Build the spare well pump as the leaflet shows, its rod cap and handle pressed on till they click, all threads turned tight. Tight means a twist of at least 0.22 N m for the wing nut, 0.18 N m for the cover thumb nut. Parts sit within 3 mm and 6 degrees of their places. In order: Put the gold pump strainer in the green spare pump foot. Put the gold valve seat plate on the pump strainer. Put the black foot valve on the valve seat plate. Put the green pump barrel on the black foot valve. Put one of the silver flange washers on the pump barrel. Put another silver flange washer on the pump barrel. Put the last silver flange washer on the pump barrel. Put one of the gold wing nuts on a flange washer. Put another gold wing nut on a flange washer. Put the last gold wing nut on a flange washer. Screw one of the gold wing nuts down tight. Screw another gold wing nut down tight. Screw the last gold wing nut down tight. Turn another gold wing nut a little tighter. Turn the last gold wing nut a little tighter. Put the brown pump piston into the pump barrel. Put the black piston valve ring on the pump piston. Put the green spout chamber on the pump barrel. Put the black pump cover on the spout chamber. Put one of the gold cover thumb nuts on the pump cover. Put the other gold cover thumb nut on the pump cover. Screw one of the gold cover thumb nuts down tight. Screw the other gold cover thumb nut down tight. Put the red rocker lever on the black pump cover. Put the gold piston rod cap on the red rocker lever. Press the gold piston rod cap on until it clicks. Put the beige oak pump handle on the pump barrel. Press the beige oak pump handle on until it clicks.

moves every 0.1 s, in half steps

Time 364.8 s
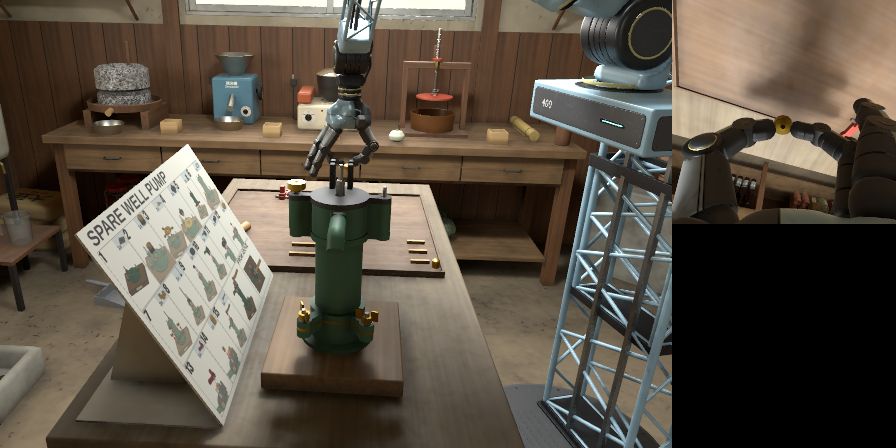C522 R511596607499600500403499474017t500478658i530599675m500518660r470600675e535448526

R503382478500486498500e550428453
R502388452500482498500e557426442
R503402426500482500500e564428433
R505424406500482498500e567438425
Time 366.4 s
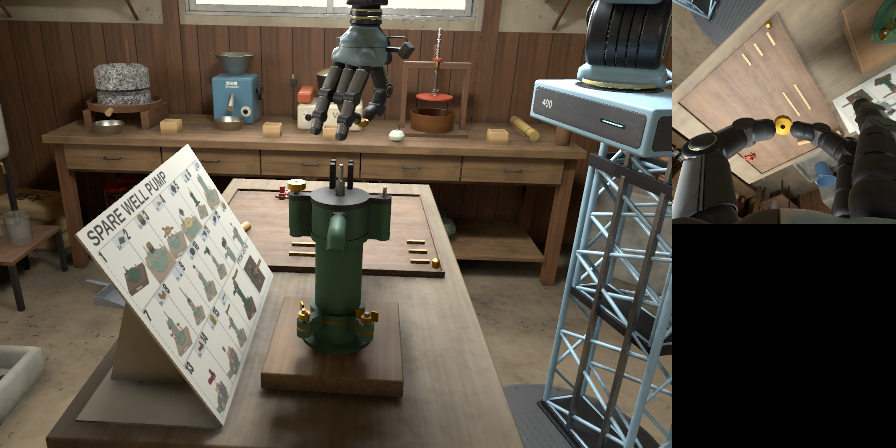C522 R516552518500600500436500423017t500478658i530599675m500518660r470600675e595410475

R506474378498476500500e560490471
R506476378500478500500
R506476378500480498500
R506474376498480498500e545500475
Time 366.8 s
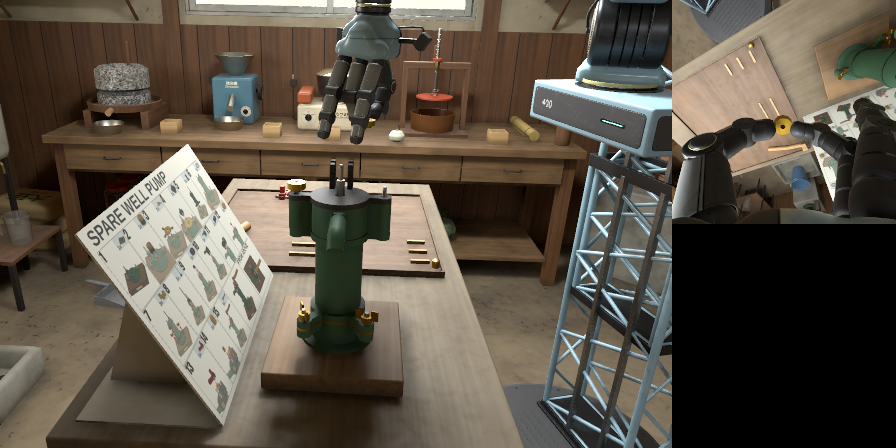C522 R517546491500600501451501413017t500478658i530599675m500518660r470600675e607409468

R506474378498480500500e543504475
R508474378498480500500e539506474
R506474378498482500500e533508476
R506480378498484500500e527512473
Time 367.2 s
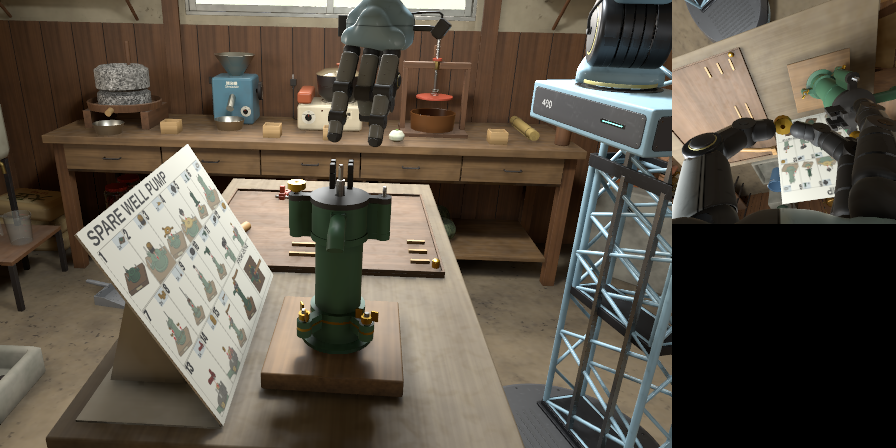C522 R518540464500600500464500407017t500478658i530599675m500518660r470600675e616410462

R506488376498484500500e522518468
R506508382498486500500e511526461
R506536398500488500500e497536455
R504558428498492500500e488538460
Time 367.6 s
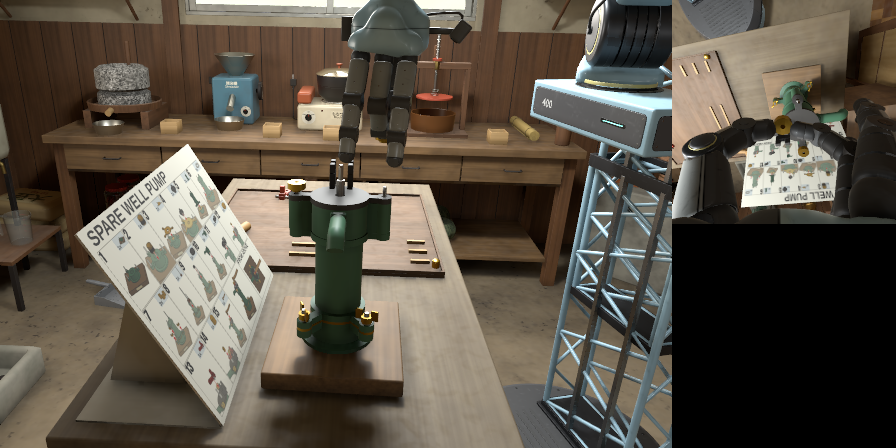C522 R520542439500600501474501403017t500478658i530599675m500518660r470600675e619417453

R502564466
R499550492
R500526502
R500510502
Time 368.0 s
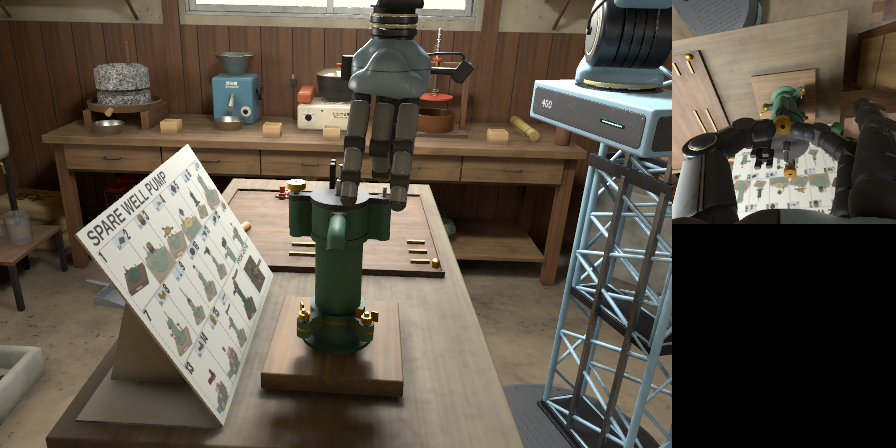C522 R520552434500600500475500403017t500478658i530599675m500518660r470600675e616422449

hold
hold
R500500502
hold
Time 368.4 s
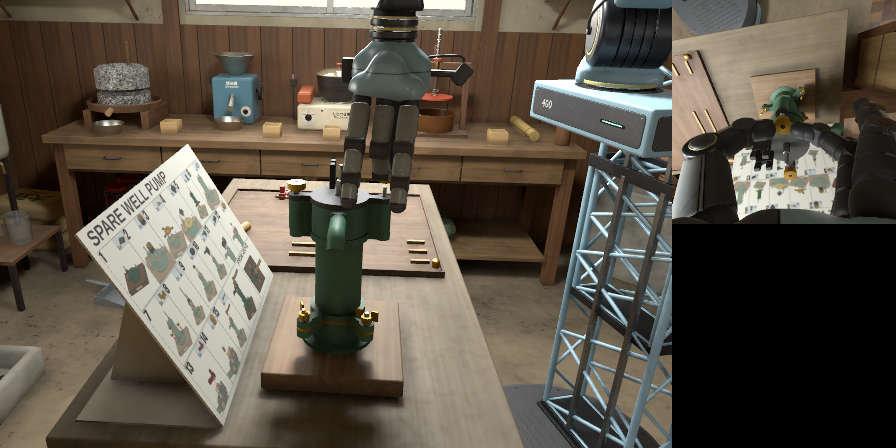C522 R520553434500600499475500403017t500478658i530599675m500518660r470600675e616422449

hold
R502502502
R502506502
R502508502
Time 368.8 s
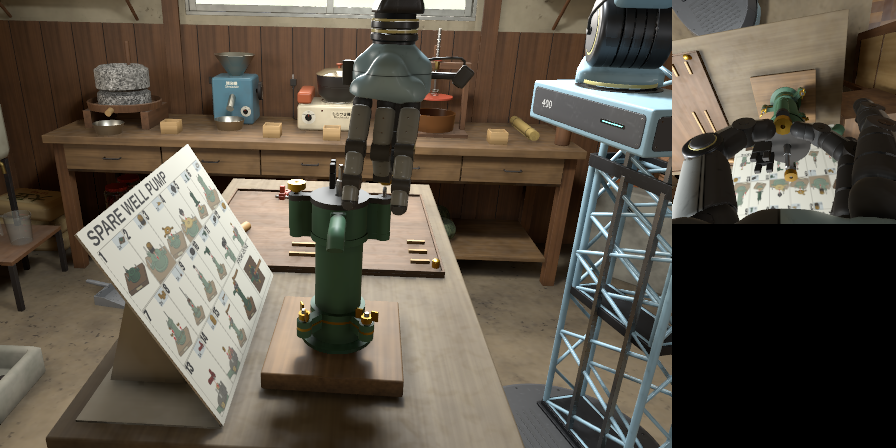C522 R520554434500600499475500403017t500478658i530599675m500518660r470600675e616422449

R498506502
R498504502
R498504502
R500506500
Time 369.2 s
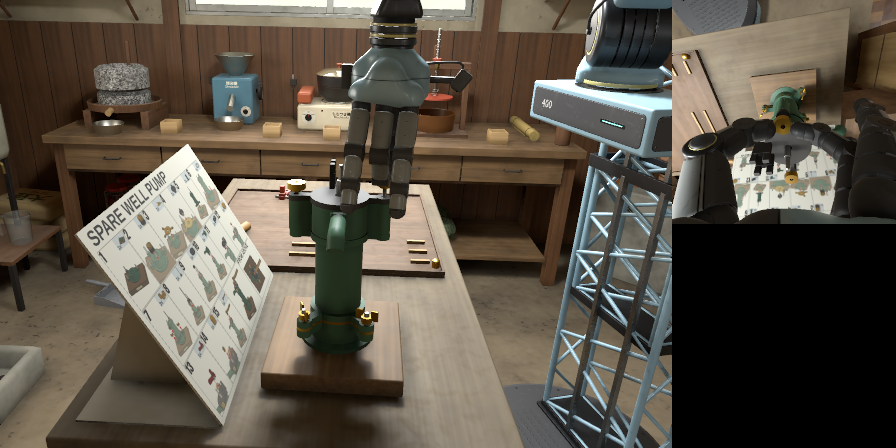C522 R520555435500600499475500403017t500478658i530599675m500518660r470600675e615422448

R500510500
R500510502
R500508502
R500504500
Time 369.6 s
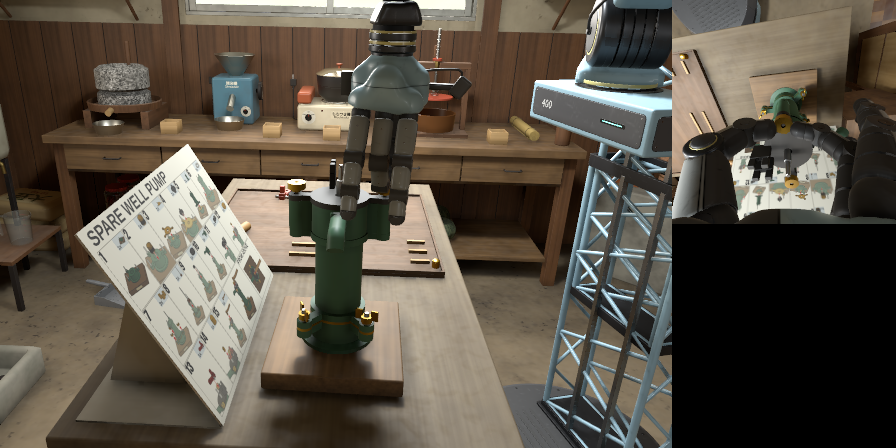C522 R520557435500600500475500403016t500478658i530599675m500518660r470600675e614423448

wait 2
Rt500503499m500496499
Rt500499500m500499500
Rm500501500
hold
Rt500498500m500502500
Rt500498500m500502500
Rt500498500i500512493m500504500r500511493
Ri500516490r500518488
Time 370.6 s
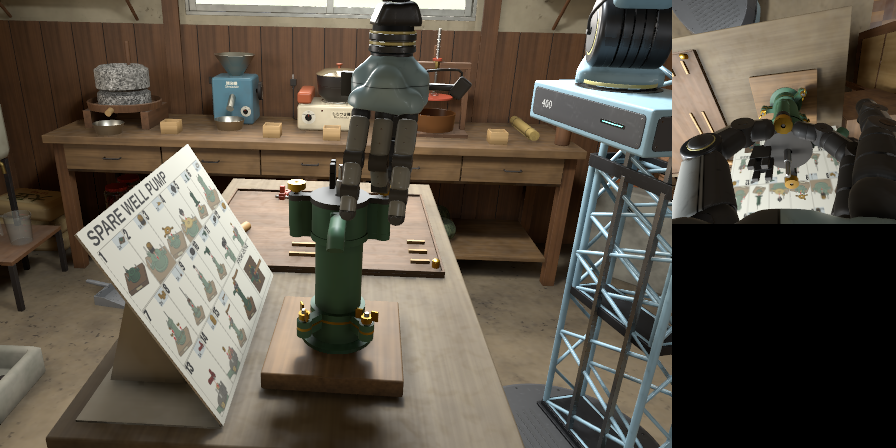C522 R520557434500600500475500403022t500476658i530605672m500521660r470605671e614423448

Ri500515490r500519487
Ri500513490r500514490
R502494500i500511491r500508494
R502482500e510496499
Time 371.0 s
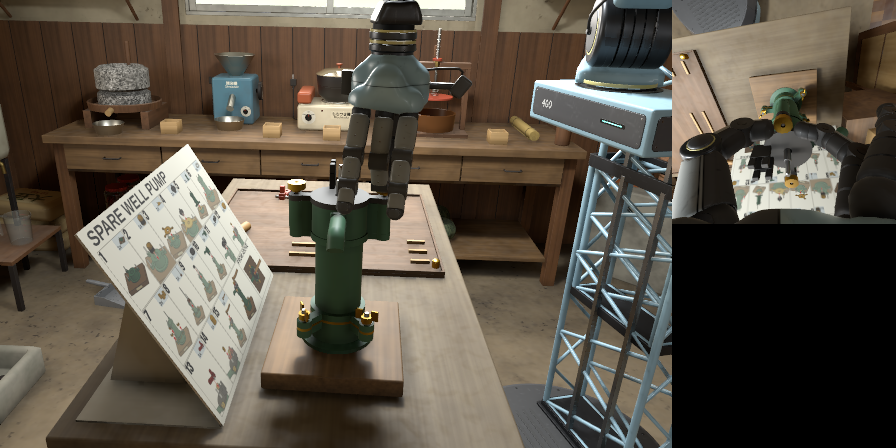C522 R520556434500600499475500403024t500476657i530621660m500523660r470622659e614423448

R500470502i500505496r500502498
R500464500r500502498
R498470502
R500486502
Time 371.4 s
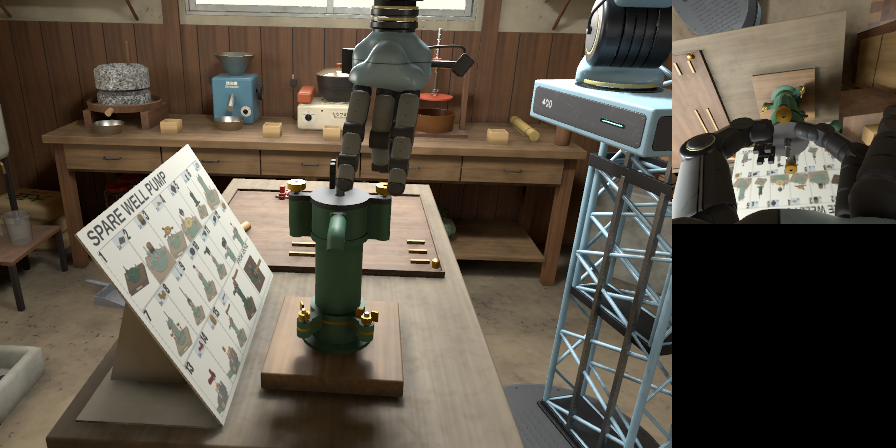C522 R520550435500600499475499403024t500475658i530625657m500523660r470624657e617420450

hold
hold
hold
Rt500497503m500502502
Rt500483514m500516512
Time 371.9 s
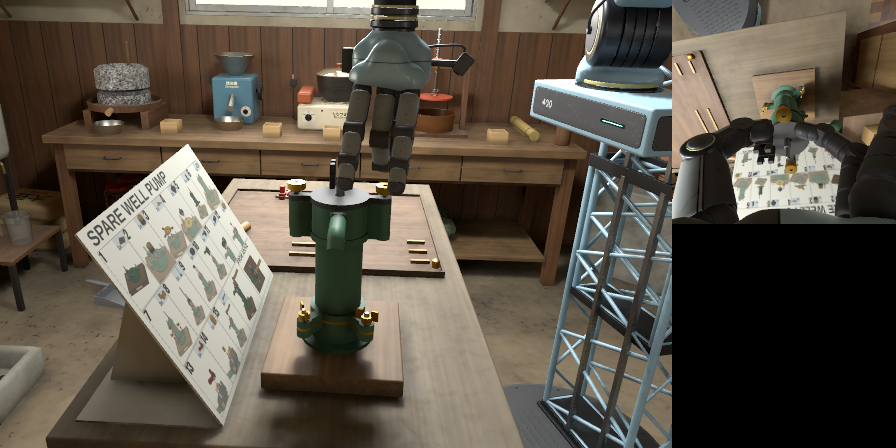C522 R520550435500600499475500403025t500475658i530625657m500523661r470624657e617420450

Rt500462521m500541520
Rt500447516m500555515
Rt500449505m500548504
Rt500468498m500528497
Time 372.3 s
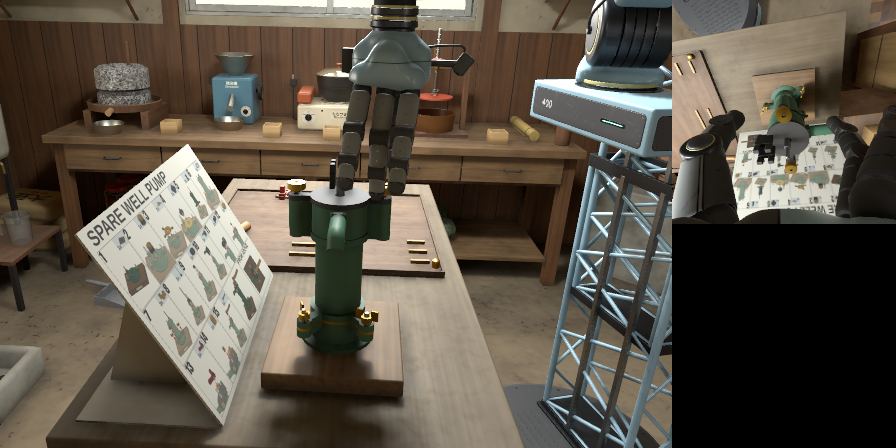C522 R520550435500600499475500403132t500424680i530625657m500579681r470624657e617420450

Rt500483496
hold
hold
R489486509500472500500t500502499m500497500
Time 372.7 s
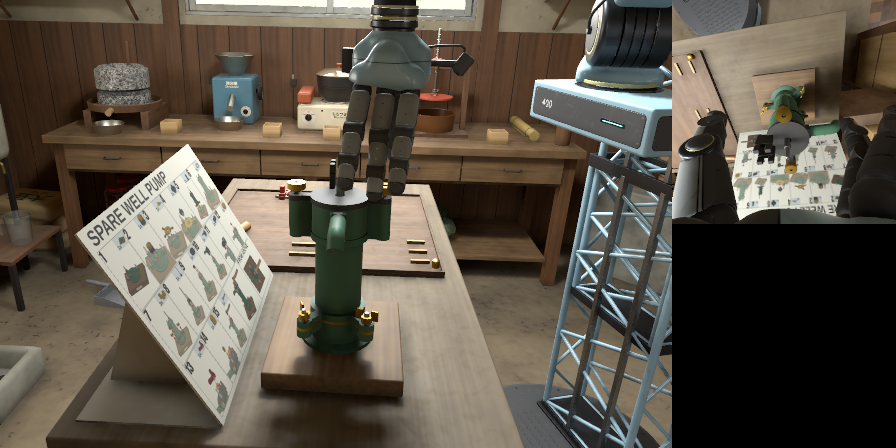C522 R520550435500600499475500403152t500408676i530625657m500590678r470624657e617420450

R480474516500444500500t500506500m500493500e480480530
R472478517500432500500t500509500m500490500
R473488509500428500500t500510500m500490500
R474494501500426500500t500510500m500490500e465490526
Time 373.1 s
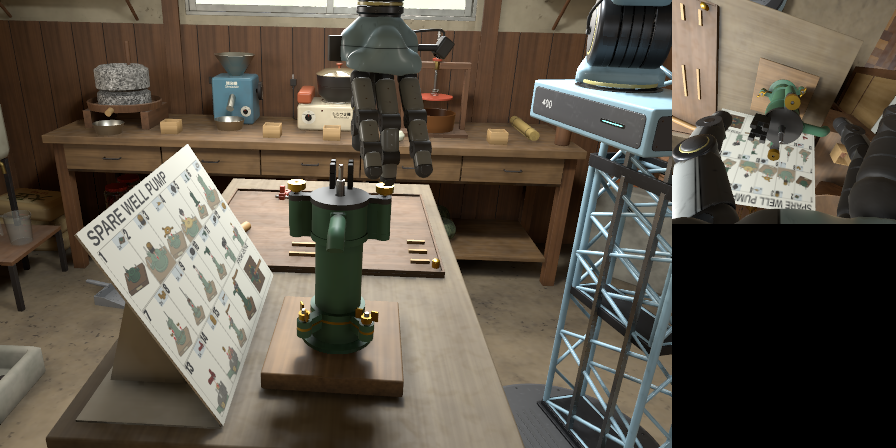C522 R514546437500600500523500403138t500417676i530625657m500579678r470624657e611416457

R478496497500424500500t500508500m500490500e469494521
R483496492500424500500t500507499m500490499e473492523
R489496489500426500500t500506499m500489500e475492523
R494496485500426500500t500506499m500489500e481492522
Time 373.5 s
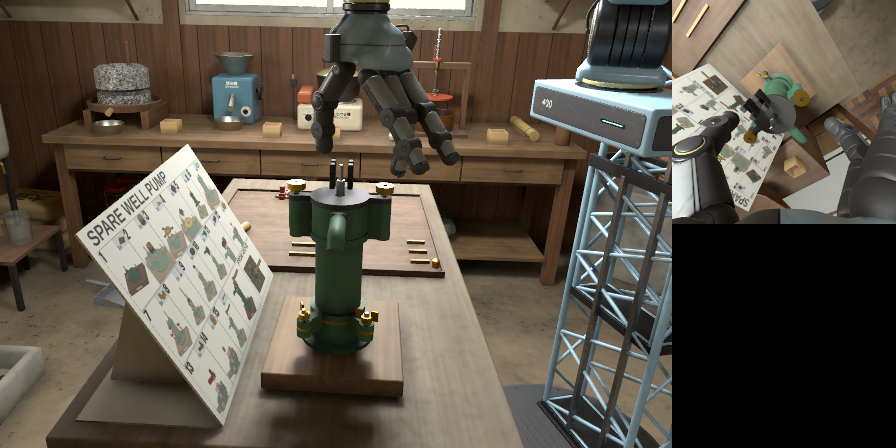C522 R511545436500600500573500432116t500427676i530625657m500566678r470624657e605414462

R502496486500426500500t500507500m500489500e485490522
R510496487500426500500t500508500m500489500e489486525
R516494488500426500500t500509500m500489500e493484527
R521496494500426500500t500509500m500489500e497484528
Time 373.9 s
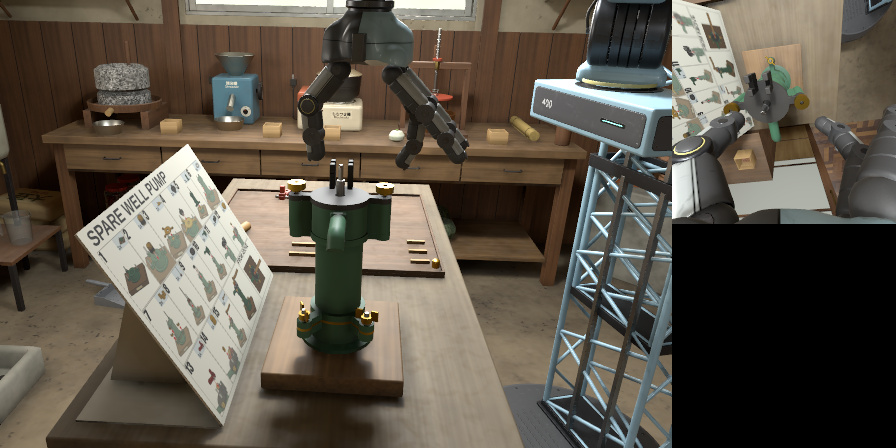C522 R512544433500600500597500475097t500434676i530625657m500554678r470624657e602412467

R523496497498428498500t500509500m500489500e499482528
R518496500498446498500t500509500m500488500
R514500504500466500500t500510500m500488500
R511502505500476500500t500509500m500488500e493490523
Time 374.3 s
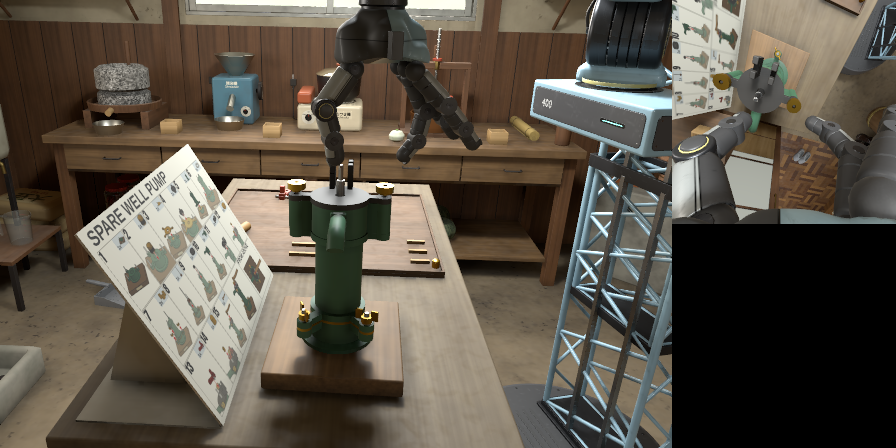C522 R516543433500600500597500524070t500445676i530625657m500538678r470624657e602408472

R511502505500478500500t500510500m500489500e477486540
R509502507500476500500t500510500m500489500e468484555
R509502505500476500500t500511500m500489500e463488558
R509518505500478498500t500512500m500488500e458496552
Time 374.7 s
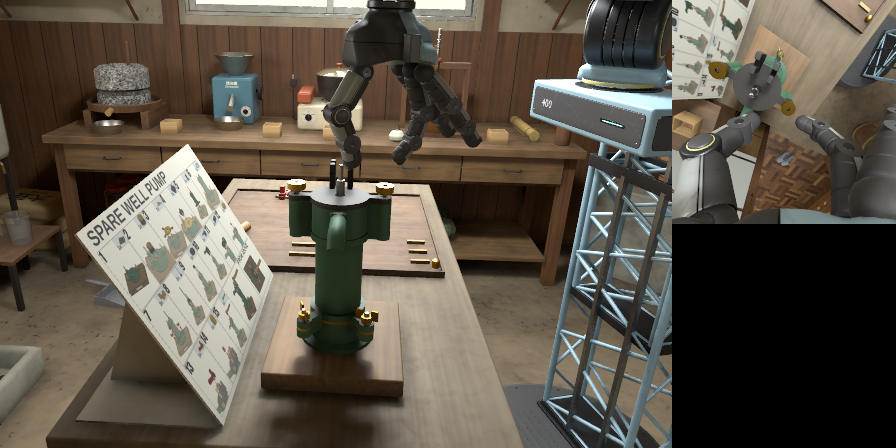C522 R518544434500600501591500541045t500456676i530625657m500525678r470624657e596405483

R509534505498478498500t500512500m500495500e451504543
R506532505498484500500t500512500m500495500e462506530
R504516504498492500500t500512500m500496500e480502516
R504506502t500512500e489502509
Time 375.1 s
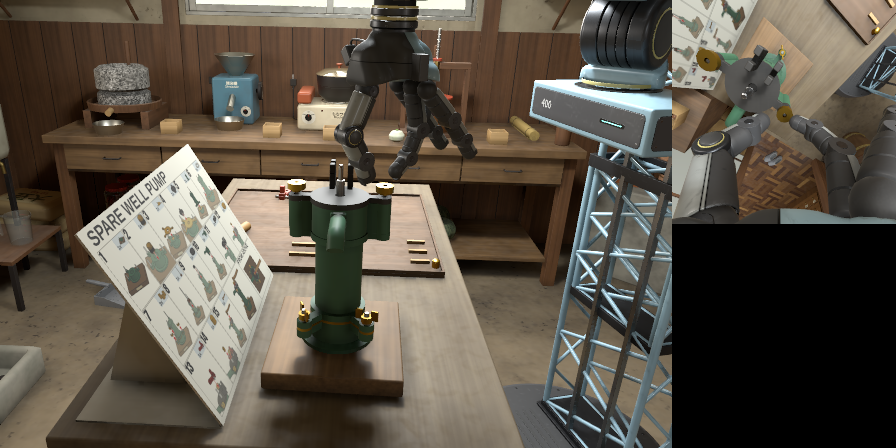C522 R520550435500600500585500552023t500470676i530625657m500517678r470624657e588406489

R502504500t500512500e491502507
R500502500500500500500t500505498i500499501m500492497r500499501e493502507
Rt500501500i500500499m500500499r500501500
Rt500503500i500500499m500502500
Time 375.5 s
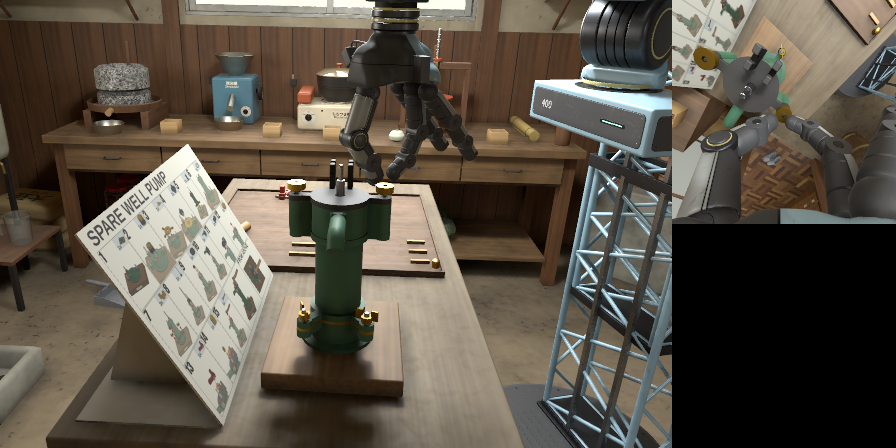C522 R520550435500600500585500552009t500479675i530624658m500511677r470625657e587406491

Rt500505498i500499501m500495498r500498501
Rt500513495i500496504m500482492r500495504
R500510502t500499500i500497503m500502501
R502520502t500498502i500501499m500509504r500505496e481508508
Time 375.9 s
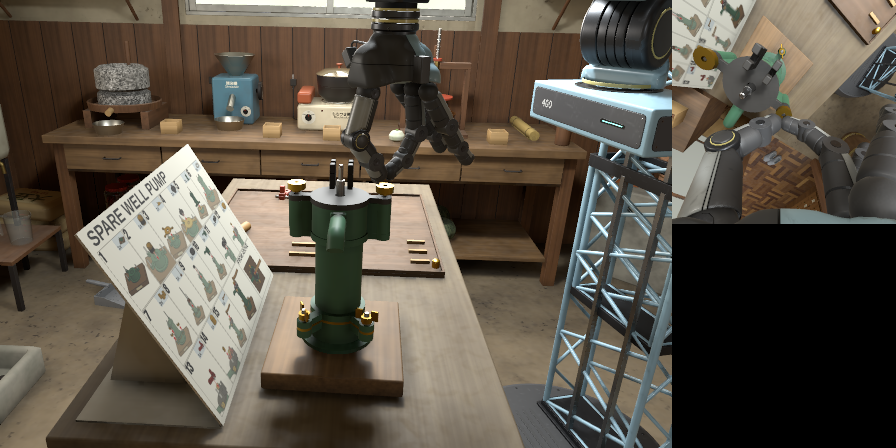C522 R520551435500600500585500552000t500485674i530622660m500506674r470617664e587407490

R502520502500530500500i500503497r500506495e486506502
R500510502500568500500t500498501r500508493e506502483
R500510500502592500500t500502499i500500501m500500501r500504496
R500510498502598500500t500505498i500494505m500495499r500499501
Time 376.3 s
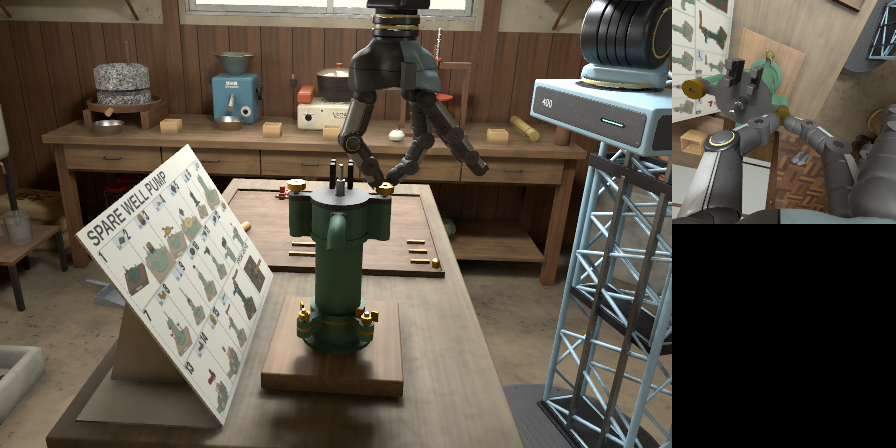C522 R520552435500600500599500512003t500482675i530625657m500509675r470622660e587407488

R500510500500598500500t500507497i500493506m500493498r500494505
R500510500500598500500i500490508r500492506
R502508502502598500500i500494505m500497499r500492506e524506463
R502508500502598500500t500503499i500496503m500498500r500492505e527508461
